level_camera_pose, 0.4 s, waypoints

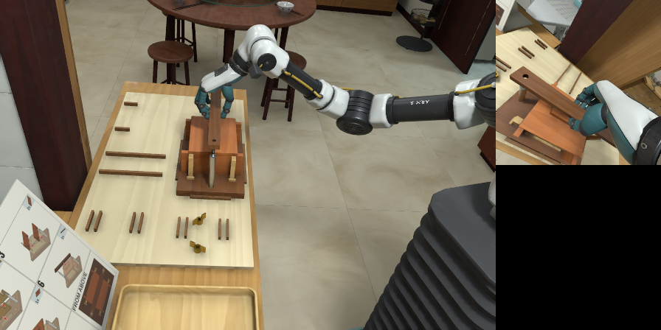R -27 595 937, 2 100 0, -100 2 -8, 26, tips 16 26 125, 21 67 125, 4 67 125, -12 66 122, -27 63 109. Base. Camera 777, 7 63 77, 99 -10 0
R493649484502600500400502492026t500500500i500500500m500500500r500500500l500500500 B500500500

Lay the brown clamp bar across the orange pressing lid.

R493650484502600500400502492011t500507499i500497499m500498499r499499500
